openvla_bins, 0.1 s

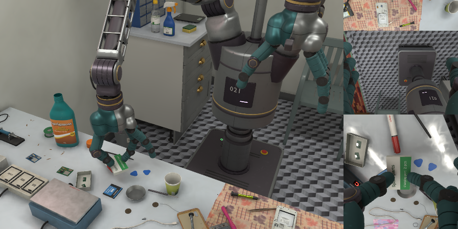R -199 159 1145, 0 83 56, 88 -27 40, 27, tips 0 -29 232, 37 125 232, 0 26 234, -37 125 232. L 323 -73 912, -1 84 55, -89 -26 37, 202, tips 0 120 232, 37 -117 234, 0 -117 234, -37 -117 234. Camera 873, 1 -84 -55

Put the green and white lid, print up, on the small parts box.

110 128 122 127 139 135 16 128 128 128 128 128 128 128 128 128 128 128 128 128 128 128 128 128 128 255 128 128 128 128 128 128 128 128 128 128 128 128
